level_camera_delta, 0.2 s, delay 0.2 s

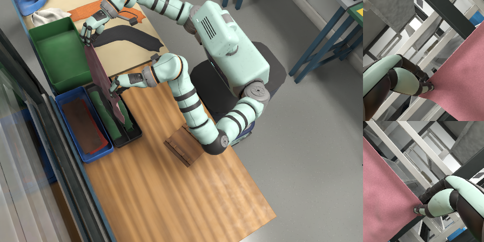R -251 778 623, -40 84 -38, -60 -55 -58, 0, tips 13 33 105, 18 42 105, 4 42 105. L -144 777 432, -54 82 -18, 77 57 27, 0, tips 15 -34 105, 17 -46 106, 4 -42 105. Base. Camera 1938, 8 91 40, 100 -8 0

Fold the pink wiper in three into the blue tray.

R500500501t503525489i498485492m500491496 L500500500500500500500t500481492i499514495m500506497
